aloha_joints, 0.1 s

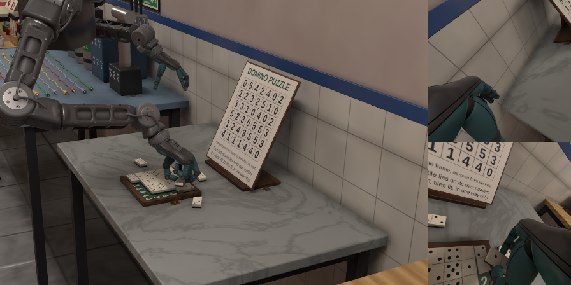R joints -18 46 -15 117 8 -56 49, 412 -331 47, 0 -2 -100, 99 -17 0, 11, tips 17 28 107, 17 64 109, 6 45 63, -11 43 56. L joints -58 42 24 144 26 -53 26, 295 352 155, 0 0 -100, -100 0 0, 96, tips 15 12 123, 21 -106 124, 4 -106 125, -13 -107 122. Torso joints 426. Camera 586 -1941 755, -5 94 -34, 100 6 2
[-1.010, 0.727, 0.419, 2.509, 0.461, -0.924, 0.462, 1.00, 0.015, 0.012, 0.123, 0.021, -0.106, 0.124, 0.004, -0.106, 0.125, -0.013, -0.107, 0.122, -0.317, 0.809, -0.255, 2.043, 0.146, -0.984, 0.855, 0.11, 0.017, 0.028, 0.107, 0.017, 0.064, 0.109, 0.006, 0.045, 0.063, -0.011, 0.043, 0.056, 0.426]

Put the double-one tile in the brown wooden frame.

[-1.008, 0.727, 0.418, 2.509, 0.459, -0.925, 0.463, 1.00, 0.015, 0.012, 0.123, 0.021, -0.106, 0.124, 0.004, -0.106, 0.125, -0.013, -0.107, 0.122, -0.507, 0.991, -0.232, 2.142, 0.238, -0.766, 0.741, 0.00, 0.017, 0.033, 0.104, 0.019, 0.056, 0.106, 0.006, 0.045, 0.063, -0.011, 0.043, 0.055, 0.426]
